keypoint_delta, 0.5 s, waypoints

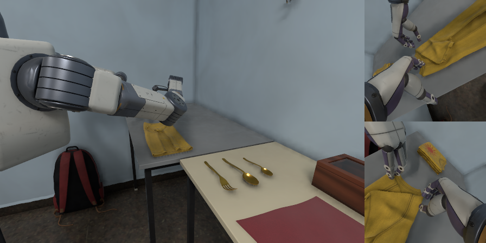R -86 296 1055, -1 100 0, -33 0 94, 22, tips 15 29 124, 21 65 125, 4 65 125, -13 65 122, -28 68 109. L -254 291 1015, -13 99 -5, -93 -14 -33, 96, tips 15 12 123, 21 -106 124, 4 -106 125, -13 -107 122, -28 -104 102. Camera 1142, 0 31 95, 100 0 0

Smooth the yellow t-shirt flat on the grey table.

R498498508498499504501499496t500500500i500500500m500500500r500500500l500500500 L500499510501501499501500499t500500501i500500500m500500500r500501500l500500501
